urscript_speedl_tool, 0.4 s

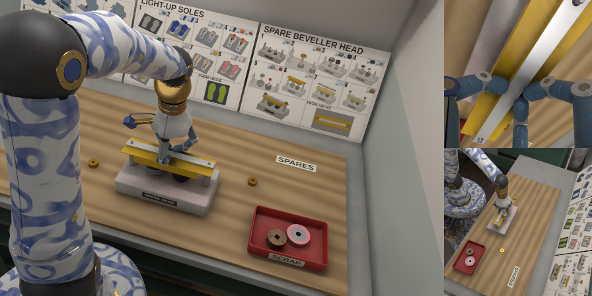R -50 597 611, 0 100 6, 24 -6 97, 16, tips 0 -20 132, 10 10 129, -10 10 129. Base. Camera 721, 9 67 73, 99 -13 0

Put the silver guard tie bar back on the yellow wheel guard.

speedl(in_tool([0.000, 0.000, 0.000, 0.00, 0.00, 0.00]), a=5)
rq_move(215)
set_thumb([0.000, -0.031, 0.010])
set_index([0.013, 0.015, 0.006])
set_middle([-0.013, 0.016, 0.006])
set_base([0.000, 0.000, 0.000])
